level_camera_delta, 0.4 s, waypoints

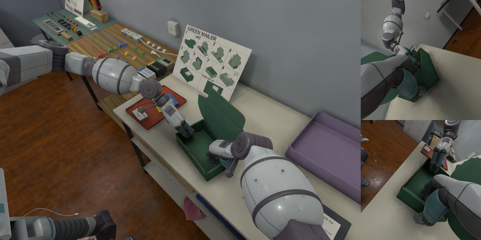R 107 751 401, 9 100 -4, -60 8 79, 52, tips 22 22 153, 30 95 154, 6 94 154. L -24 739 562, 46 89 -2, -50 28 82, 5, tips 22 -44 152, 30 -69 152, 6 -71 153. Base. Camera 778, -6 75 65, 100 7 0

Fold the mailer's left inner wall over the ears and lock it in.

R498506497500502496509t500500499i500518501m500500501 L501504498511505503495t502469487i500511496m500512495 B500500500
